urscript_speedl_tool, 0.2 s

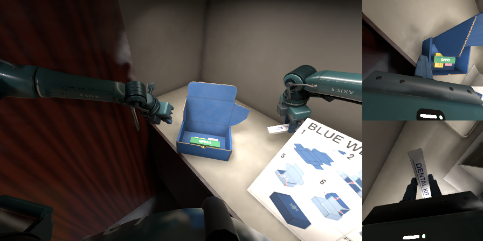R 420 387 392, 33 94 -1, -7 2 -100, 29. L -50 395 430, 39 84 38, 90 -27 -33, 0. Base. Head 12 42. Camera 523, 0 67 74, 100 0 0

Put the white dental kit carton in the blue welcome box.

speedl(in_tool([-0.212, -0.013, -0.101, 0.18, -0.03, -0.10]), a=5) # right
rq_move(198) # right
speedl(in_tool([0.000, 0.000, 0.000, 0.00, 0.00, 0.00]), a=5) # left
rq_move(254) # left
set_base([0.000, 0.000, 0.00])
set_head([0.00, 0.00])
